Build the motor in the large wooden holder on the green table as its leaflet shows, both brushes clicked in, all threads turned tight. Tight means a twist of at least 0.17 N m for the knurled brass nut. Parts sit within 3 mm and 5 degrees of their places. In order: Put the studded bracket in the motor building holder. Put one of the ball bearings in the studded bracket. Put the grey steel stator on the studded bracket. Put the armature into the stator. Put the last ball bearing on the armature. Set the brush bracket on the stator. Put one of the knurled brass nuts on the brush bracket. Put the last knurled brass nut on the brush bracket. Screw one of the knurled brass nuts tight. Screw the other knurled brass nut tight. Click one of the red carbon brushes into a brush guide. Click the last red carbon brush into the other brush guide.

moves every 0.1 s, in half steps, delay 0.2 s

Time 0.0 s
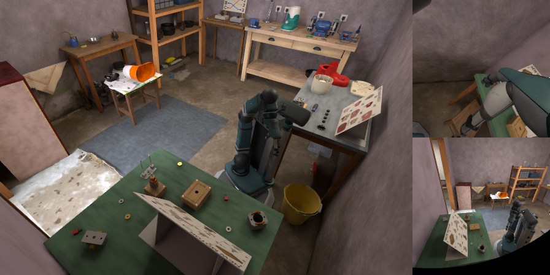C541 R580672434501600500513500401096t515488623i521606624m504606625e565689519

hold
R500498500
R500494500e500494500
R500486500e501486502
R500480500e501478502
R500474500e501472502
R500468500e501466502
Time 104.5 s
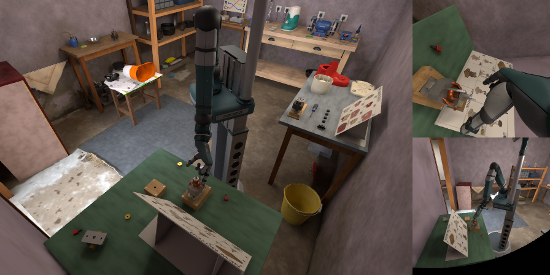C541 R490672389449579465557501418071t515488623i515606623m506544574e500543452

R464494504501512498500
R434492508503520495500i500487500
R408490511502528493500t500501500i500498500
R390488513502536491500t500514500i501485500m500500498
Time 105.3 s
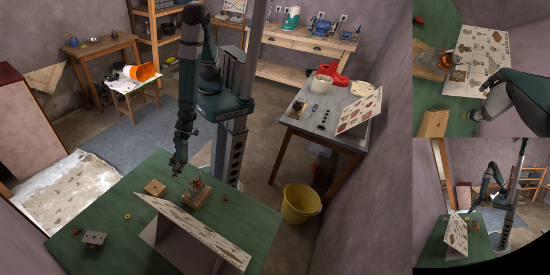C541 R463669393449584484529499404032t515514625i515579626m506544573e489541457

R390496439503528487500
R399498424501522489500
R405500416500518492500
R410502413500514494500
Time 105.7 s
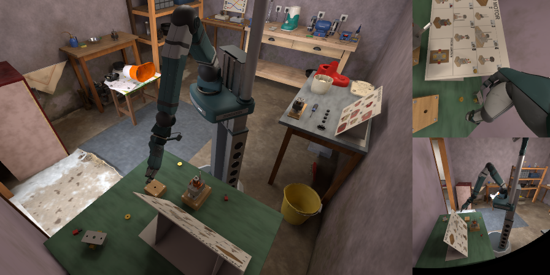C541 R440669383456590496506499400042t515508625i515586626m506544574e480544456

R411504410500512494500
R413506410498512494500
R415508409499510496500
R415512409499508496500
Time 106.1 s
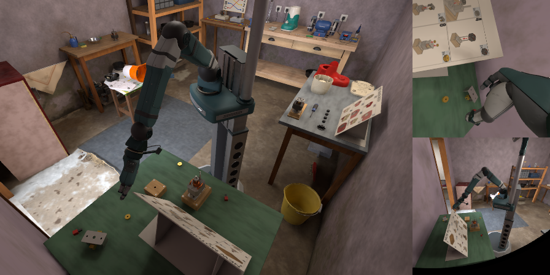C541 R422669365461592502496500400042t515507625i515587626m506544574e472554448

R416514411499508496500
R422518418497508497500
R431522428498506499500
R448524448498504501500
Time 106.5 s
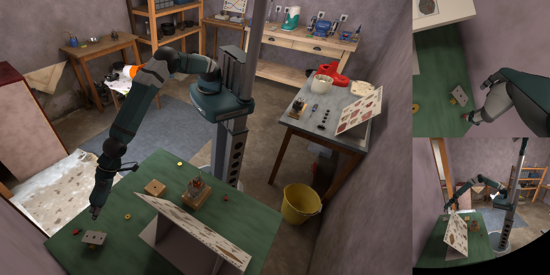C541 R404672347464593505489501401042t515507625i515587626m506544574e463573439

R468522467498502501500
R485514483
hold
hold
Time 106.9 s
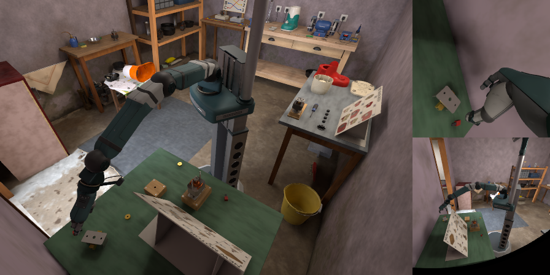C541 R394677338466594505486501401042t515507625i515587626m506544574e458594434

hold
hold
R502508499e500508500
R500524500e500524500
R500540500e500540500
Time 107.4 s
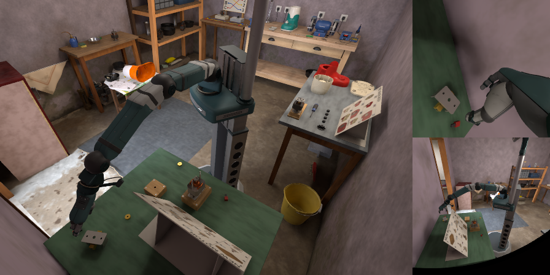C541 R394677337465594505486500401042t515507625i515587626m506544574e458596434

R500552500e500548500
R500554500e500550500
R500544500e500542500
R500534500e500536500
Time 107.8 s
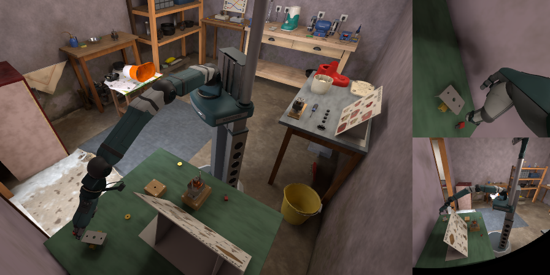C541 R394686337465594505486500401042t515507625i515587626m506544574e458606434

R500534500e500536500
R500534500e502536499
R501528502e501530502
R501514502
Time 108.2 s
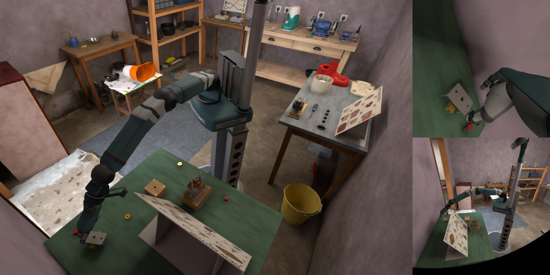C541 R394693337465594505486500401042t515507625i515587626m506544574e458612433

hold
hold
hold
hold
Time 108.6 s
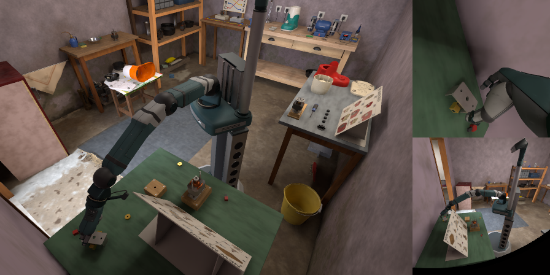C541 R394697337465594505486500401042t515507625i515587626m506544574e458615434

R501512498
R503524497
R503532497
R501534498
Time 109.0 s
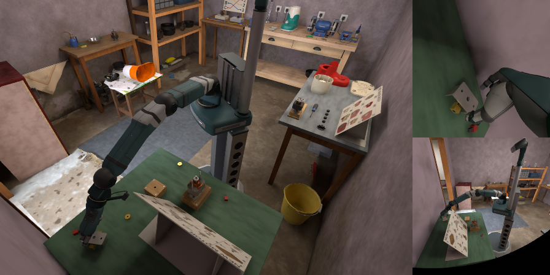C541 R394698337465594505486500401042t515507625i515587626m506544574e458616434

R500528500
R500522500t500505500i500495500
R500512500t500511500i500489500
Ri500489500
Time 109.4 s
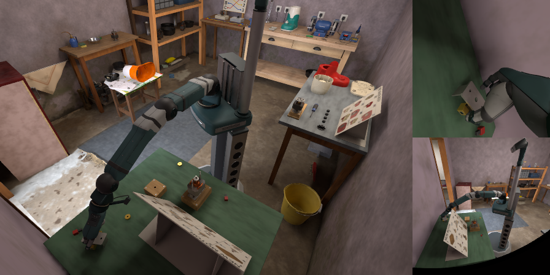C541 R395705337465594505486500401042t515508625i515586626m506544574e458622433

Rt500509500i500494500
Rt500502500i500495500
Rt500498500
Rt500501499i500495499m500500499
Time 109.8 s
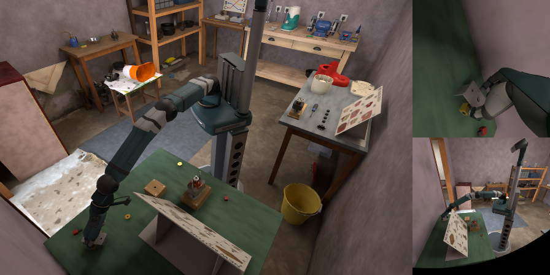C541 R395706337465594505486500401026t515518625i515576626m506544574e458623433

Rt500503499m500500497
Rt500506499i500495499
R501500502500494506500m500500497
R502500501501486512500m500500497
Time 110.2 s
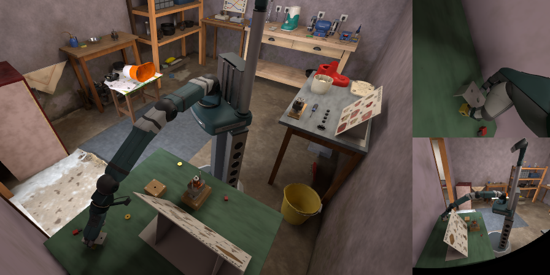C541 R395706337465594505486500401026t515517624i515573625m506544572e458623433

R505502503501478520500
R505504503502474529500t500504500
R505504505499472534500
R505504505497474534500
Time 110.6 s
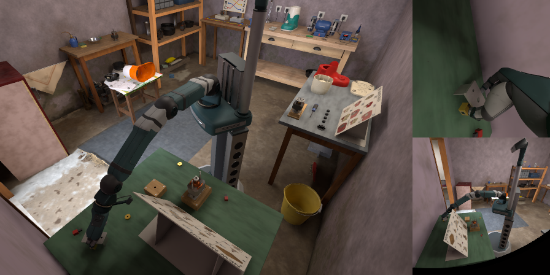C541 R395706337455589501498500400025t515518624i515573625m506544569e458620433

R503504503497480528500
R502502501499486519500i500497500
Rt500501500i500499500
R501500502499498502500t500499500i500501500
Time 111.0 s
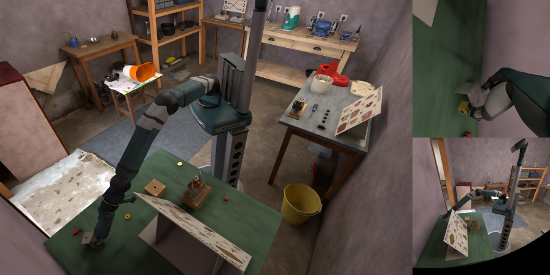C541 R395706337437577490515499401026t515517625i515573625m506544569e460615433

Rt500496500i500503500
R500500500500500500500t500495500i500505500
Rt500491500i500511500m500500503
Rt500494500i500509500m500500504
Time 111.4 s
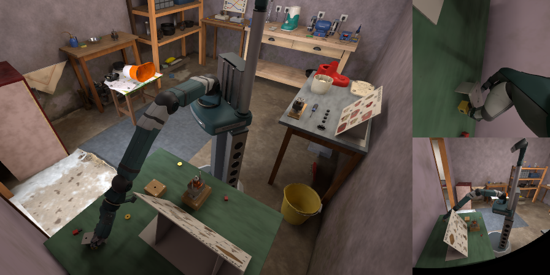C541 R395706337435575489516499401030t515514625i515576625m506544569e460614433

Rm500500504
Rm500500503
hold
hold
hold
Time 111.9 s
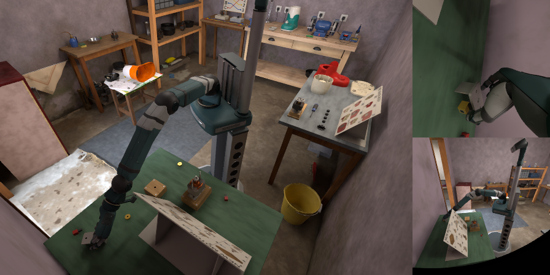C541 R395706337435575489516500401041t515508625i515585625m506543574e460614433

R500482500
R500466500t500493500i500507500
R501458502499502498500t500482499i500515500
R498460501497504497500t500483499i500515500
R498470501494510491500i501511499
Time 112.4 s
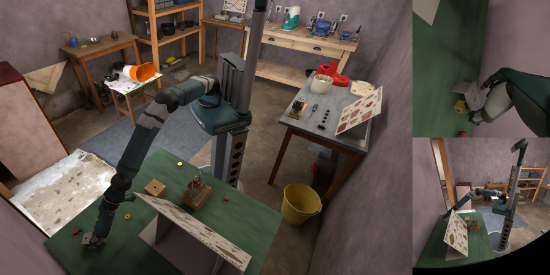C541 R395702337435575489516500401046t515505625i515589626m506543574e460610434

R498480501489516484500t500496499
R496484501485524475500
R494486502480532466500
R494490502474540457500
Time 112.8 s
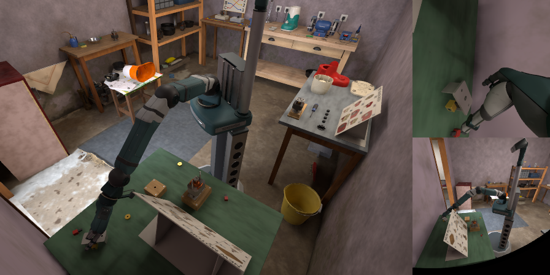C541 R395696337441580490507493401068t515490624i515603625m506543574e460607435

R492492502468546453500
R492496502465550447500
R493498504463552446500
R493502506460554445500
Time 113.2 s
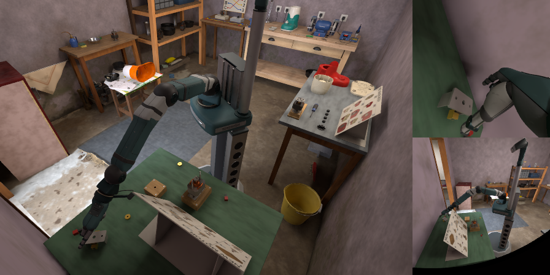C541 R395695337462592488478478405069t515489623i516604624m506543574e459606436

R491502506460554445500
R491506506460552445500
R494508508461552446500
R494508508464548450500
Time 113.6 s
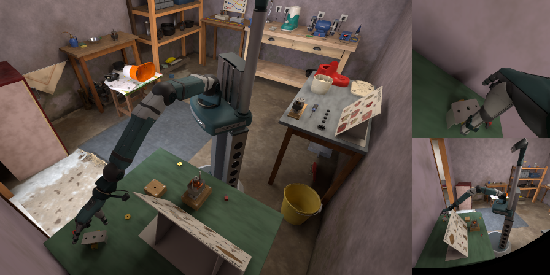C541 R394695338495594467430473434069t515489623i516604624m506543574e457606437

R494508508467542455500
R495510505474534464500
R497508505480528470500
R497506505484520479500
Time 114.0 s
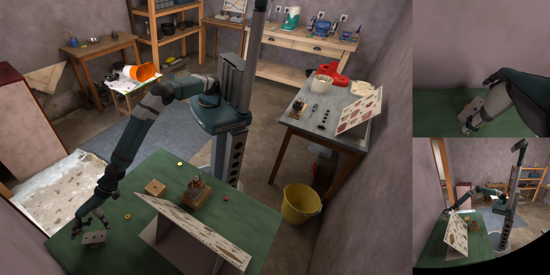C541 R394696338511581443406489467069t515489623i516604624m506543574e456606438

R497504503491512488500
R499504502496506495500
hold
hold
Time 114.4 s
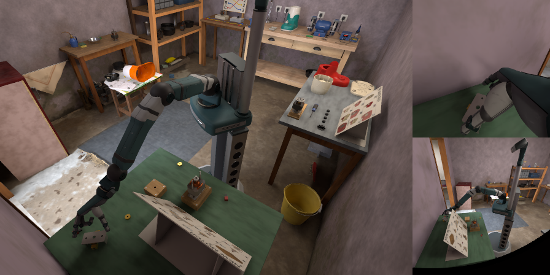C541 R394697338514574434402499479069t515489623i516604624m506543574e455607438

hold
R500498500500500500500
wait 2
R499498498
hold
R500500500
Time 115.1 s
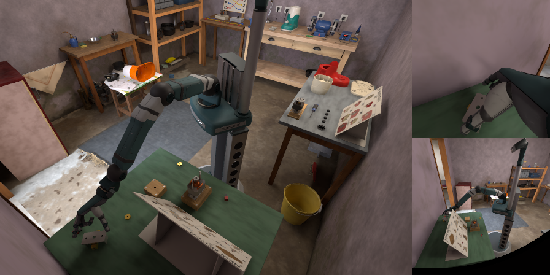C541 R394697338514573433402500480069t515489623i516604624m506543574e455607438

hold
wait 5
R500502500
R500510500
R500522500
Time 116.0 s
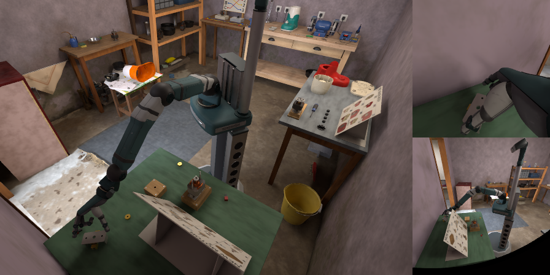C541 R394697338514573433402500480069t515489623i516604624m506543574e455607438

R500532500
R501534502
R501528502
R500520500t500508501i499492501
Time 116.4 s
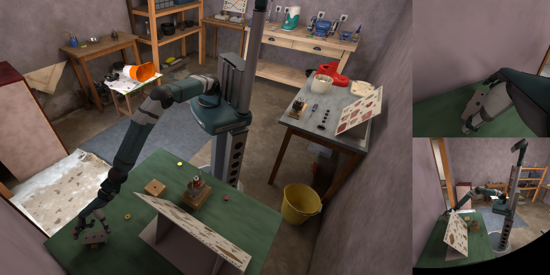C541 R394702338514573433402500480069t515489623i516604624m506543574e455610437

R500512500i499491501
Rt500507501i500492501
Rt500505500i500495500
Rt500504500i500499500
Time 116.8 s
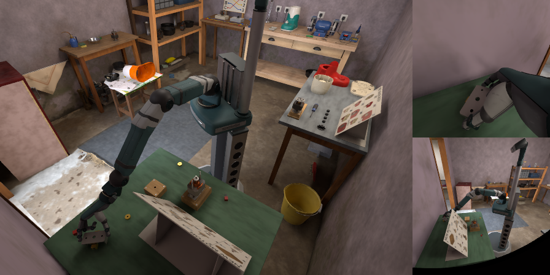C541 R394706338514573433402500480057t515497624i515595625m506543574e454614437

Rt500501500i500499500
R500498500501498502500t500503501i500496501m500500498
R500498500505496503500m500500497
R499498498511494503500t500505501i500494501m500500497
